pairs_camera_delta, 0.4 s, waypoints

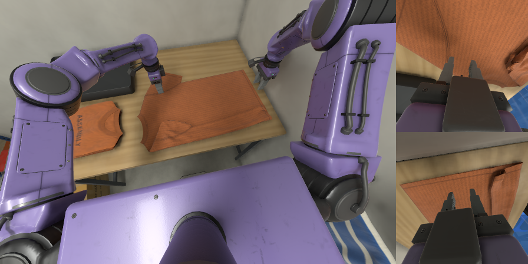R 319 -252 694, 1 40 91, 27 88 -39, 37. L -197 -230 684, 0 41 91, 27 88 -39, 38. Base. Head -12 66. Camera 1424, 0 -41 -91

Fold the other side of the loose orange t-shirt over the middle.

R: position x=+0 y=+0 z=+0 rotation rx=-0.1 ry=+0.0 rz=+0.0 | L: position x=+0 y=+0 z=+0 rotation rx=-0.1 ry=+0.0 rz=+0.0 | base forward=+53 left=+0 turn_left=+0.1 | head pan=+0.0 tilt=-0.1
